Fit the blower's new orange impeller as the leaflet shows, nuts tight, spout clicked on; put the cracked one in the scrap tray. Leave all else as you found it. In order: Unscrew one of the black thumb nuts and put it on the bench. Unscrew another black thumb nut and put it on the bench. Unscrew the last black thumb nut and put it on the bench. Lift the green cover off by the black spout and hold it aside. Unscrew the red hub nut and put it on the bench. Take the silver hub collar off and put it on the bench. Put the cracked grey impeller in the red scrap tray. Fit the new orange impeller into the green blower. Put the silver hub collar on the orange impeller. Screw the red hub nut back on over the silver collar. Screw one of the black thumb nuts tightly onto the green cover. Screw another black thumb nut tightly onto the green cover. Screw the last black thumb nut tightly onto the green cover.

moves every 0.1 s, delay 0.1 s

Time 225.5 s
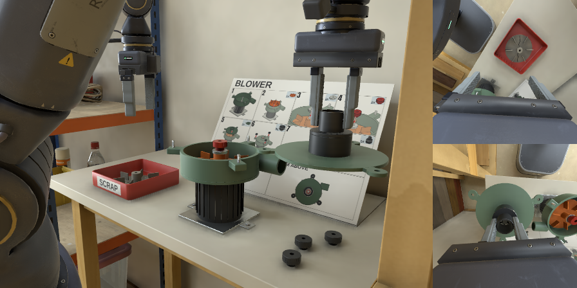C514 R541523376500600500416500554035e490455318 L454528450500600500502500600109e379448430

L458498526500462500500
L467499521500470501500
L477499515500481501500
L486499508500490500500
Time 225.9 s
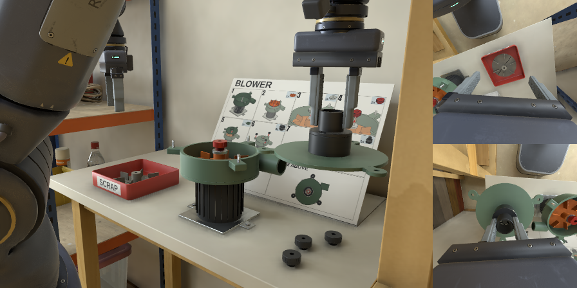C514 R541523376500600500416500554035e490455318 L438528461500600500453500588109e370447427

hold
hold
hold
hold
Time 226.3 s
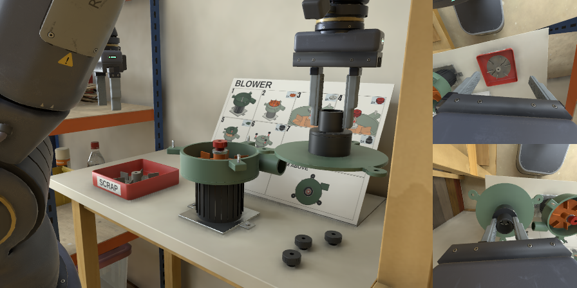C514 R541523376500600500416500554035e490455318 L436528462501600500448500586109e369447427

hold
hold
L500500500
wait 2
R498498500
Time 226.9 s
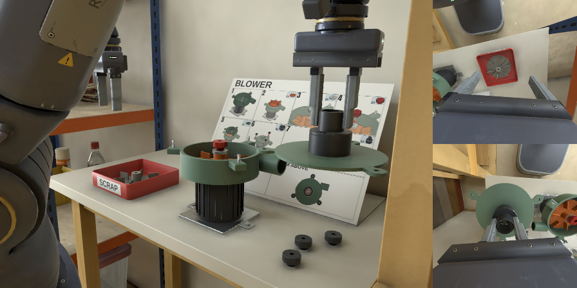C514 R541523376500600500416500554035e490455318 L436528462500600500448500586109e369447427

R493497505
R486496512
R478494520
R473494525
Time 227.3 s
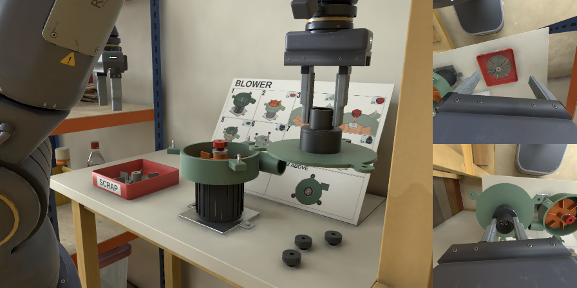C514 R536522381500600500416500554035e489455319 L436528462500600500448500586109e369447427

R470494528
R469494528
R468494529
R470494528
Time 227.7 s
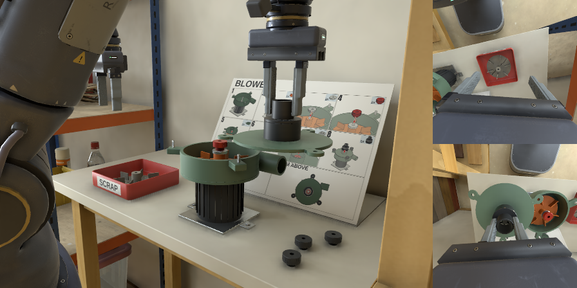C514 R524521394500600500416500554035e489454324 L436528462500600500448500586109e369447427

R470494528
R470495528
R469497529
R470500528
